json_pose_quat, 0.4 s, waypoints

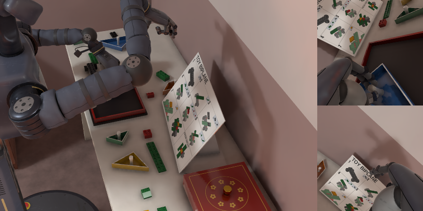R 557 78 428, 0 0 -100, 100 0 0, 96, tips 15 -12 123, 24 105 124, 6 106 125, -10 40 66, -21 39 60. L 417 314 78, 4 -2 -100, -61 79 -4, 7, tips 16 -35 124, 24 -56 125, 6 -57 125, -10 -43 55, -22 -42 50. Camera 108 -1206 1304, 25 70 -67, 94 -33 1
{"right": {"position": [0.557, 0.078, 0.428], "rotation": [0.000, -0.707, -0.707, 0.000], "gripper": 0.096, "thumb": [0.015, -0.012, 0.123], "index": [0.024, 0.105, 0.124], "middle": [0.006, 0.106, 0.125], "ring": [-0.010, 0.040, 0.066], "little": [-0.021, 0.039, 0.060]}, "left": {"position": [0.417, 0.314, 0.078], "rotation": [0.015, -0.325, 0.946, -0.014], "gripper": 0.007, "thumb": [0.016, -0.035, 0.124], "index": [0.024, -0.056, 0.125], "middle": [0.006, -0.057, 0.125], "ring": [-0.010, -0.043, 0.055], "little": [-0.022, -0.042, 0.050]}}

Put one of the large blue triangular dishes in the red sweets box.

{"right": {"position": [0.557, 0.077, 0.428], "middle": [0.005, 0.106, 0.125]}, "left": {"position": [0.417, 0.315, 0.068], "gripper": 0.000, "thumb": [0.018, -0.047, 0.120], "index": [0.022, -0.046, 0.121], "middle": [0.006, -0.055, 0.124], "ring": [-0.010, -0.043, 0.056], "little": [-0.022, -0.042, 0.051]}}
